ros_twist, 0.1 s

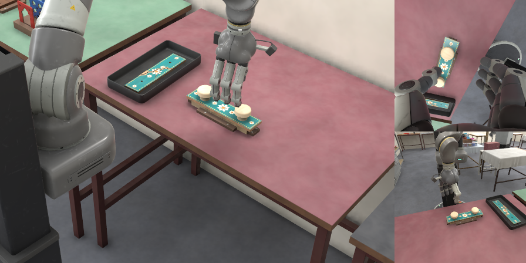R 595 -57 969, 1 0 -100, -94 -34 -1, 85, tips 0 -56 176, 30 53 178, 0 53 178, -30 53 178. Base. Camera -556 -960 1988, 58 52 -63, 69 -73 3

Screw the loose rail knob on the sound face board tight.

twist: {linear: {x: -0.034, y: 0.000, z: 0.023}, angular: {x: 0.00, y: 0.00, z: 0.00}}
gripper: {position: 0.085}
thumb: {thumb_x: 0.000, thumb_y: 0.000, thumb_z: 0.000}
index: {index_x: 0.000, index_y: 0.000, index_z: 0.000}
middle: {middle_x: 0.000, middle_y: 0.000, middle_z: 0.000}
ring: {ring_x: 0.000, ring_y: 0.000, ring_z: 0.000}
cmd_vel: {linear: {x: 0.000, y: 0.000}, angular: {z: 0.00}}
